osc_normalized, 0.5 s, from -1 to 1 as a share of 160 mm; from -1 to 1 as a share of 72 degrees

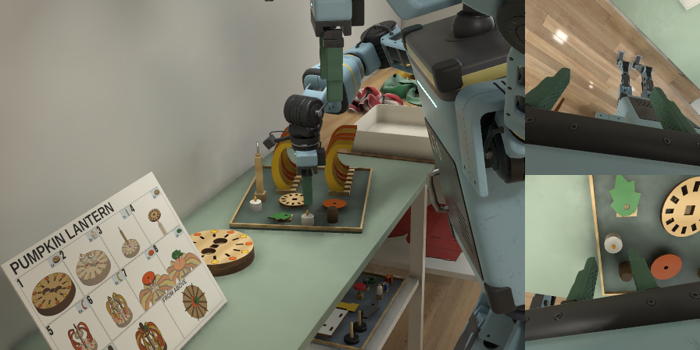R 330 -371 83, -1 0 -100, 0 -100 0, 43. L 322 288 531, 0 0 -100, 0 -100 0, 110. Base. Camera 407 1362 812, 1 -93 -36, -100 0 -5

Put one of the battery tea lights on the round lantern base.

[0.009, -0.009, -0.116, 0.000, 0.000, -0.007, 0.23, 0.000, 0.000, 0.000, 0.000, 0.000, 0.000, -1.00, 0.000, 0.000, 0.000]
